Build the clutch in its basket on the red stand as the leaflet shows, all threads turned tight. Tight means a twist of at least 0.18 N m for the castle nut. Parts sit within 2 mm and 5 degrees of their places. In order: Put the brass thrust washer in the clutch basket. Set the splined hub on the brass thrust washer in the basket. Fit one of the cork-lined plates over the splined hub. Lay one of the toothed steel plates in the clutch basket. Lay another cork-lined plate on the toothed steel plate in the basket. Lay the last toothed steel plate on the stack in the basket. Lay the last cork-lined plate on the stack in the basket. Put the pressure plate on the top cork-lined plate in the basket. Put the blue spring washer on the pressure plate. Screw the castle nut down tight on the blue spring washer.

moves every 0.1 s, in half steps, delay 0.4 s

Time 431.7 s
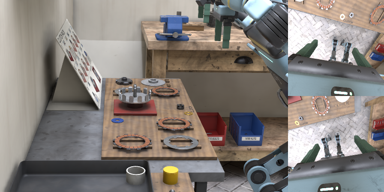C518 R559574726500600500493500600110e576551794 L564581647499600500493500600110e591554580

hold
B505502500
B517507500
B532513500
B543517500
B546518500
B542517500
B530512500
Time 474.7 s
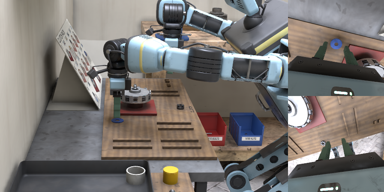C518 R527617687500600499508501600036e534570764 L478639629499600499494500600052e543583586

hold
R500500500 L502514502
L504528503
L502532500
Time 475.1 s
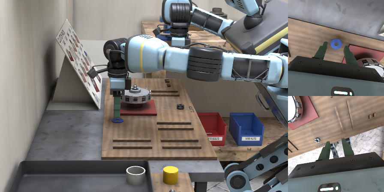C518 R533617691500600499509501600036e536569768 L478639629499600500494500600052e543583586

L502526500
L500514502
L500506500
hold
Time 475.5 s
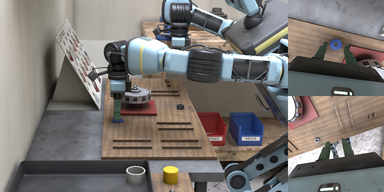C518 R533617691500600500509500600036e535569768 L479642629499600499494500600052e543585585

hold
L500504500500500500478
hold
hold
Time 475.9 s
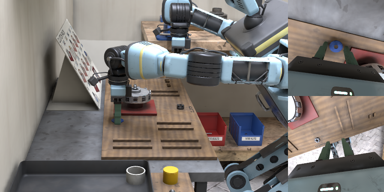C518 R533617691500600500509500600036e535569768 L479645629499600500494500600052e543587585

hold
hold
hold
L500484502
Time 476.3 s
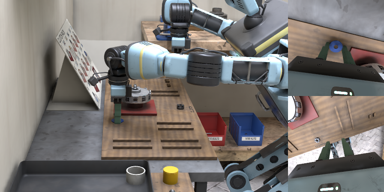C518 R533617691500600500509500600036e535569768 L479645629499600500494500600040e543587585

L500460502
L499426504e503462507
L505408509500500498500e504452513
L512402526e505448519
L520412545
L531438567
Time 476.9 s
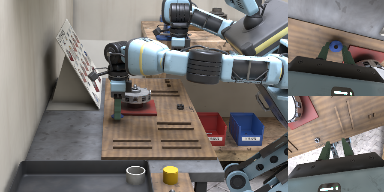C518 R533617691500600500509500600036e535569768 L479640629499600500494500600040e543585585

L540464585
L543488593
L541502589e492488539
L531514567
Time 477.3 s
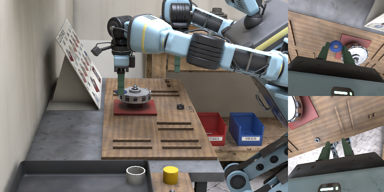C518 R533617691500600500509500600036e535569768 L482620636499600500494500600040e543575589

L520518543
L509512520
L503504507
hold
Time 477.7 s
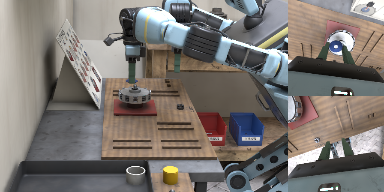C518 R533617691501600500509500600036e535569768 L491618656499600500494500600040e542571597

hold
L502508500
L502516500
L502522500
L500522500500500502500
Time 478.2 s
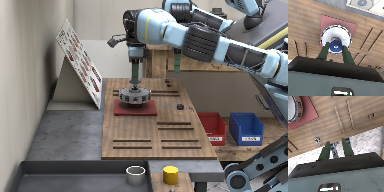C518 R533617691500600500509500600036e535569768 L492620660500600500494500600040e541572600

L500520500
L500518500
L500512498
hold
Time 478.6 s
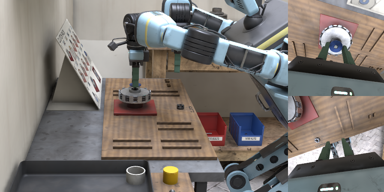C518 R533617691500600500509500600036e535569768 L493623660499600500494500600040e541573599

hold
L500500500
L498498500
L498500500
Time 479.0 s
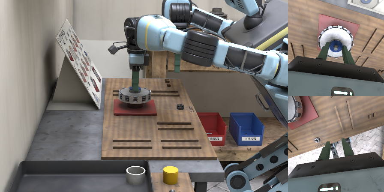C518 R533617691500600500509500600036e535569768 L493626660499600500494500600040e540575598

L500502500
hold
hold
L500502498500500500512
hold
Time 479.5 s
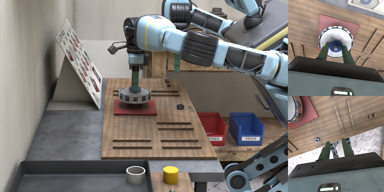C518 R533617691500600500509500600036e535570768 L492626660499600500494500600040e540575599

L500502500
hold
hold
hold
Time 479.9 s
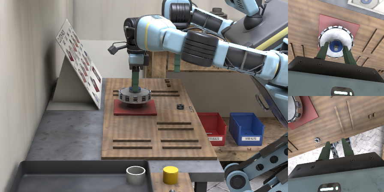C518 R533617691500600500509500600036e535569768 L493626660499600500494500600052e540575598

R501488492 L500480498
R501476478 L501462490
R503474450 L507450465e514472476
R505484426 L514452435e524474447
R505498412 L519460412e531484426
R505516412 L522474402e536492418
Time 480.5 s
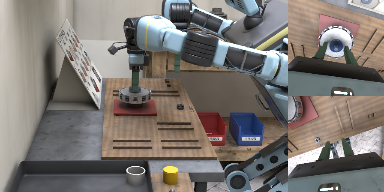C518 R533616690501600500509500600036e535569767 L493625660499600500494500600052e541574598

R505544426 L523480400e540494421
R504566446 L522482402e544500424
R501580468 L522484402e543506429
R500582484 L523482400e548502432
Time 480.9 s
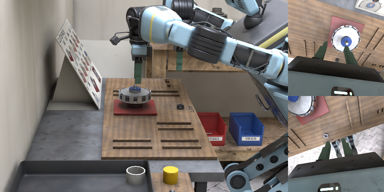C518 R534613676501600500508500600036e534566753 L495615647498600500494500600052e545570588

R501568496 L522482402
R500546500 L520484408
R500524500 L515488425
R500506500 L512492449
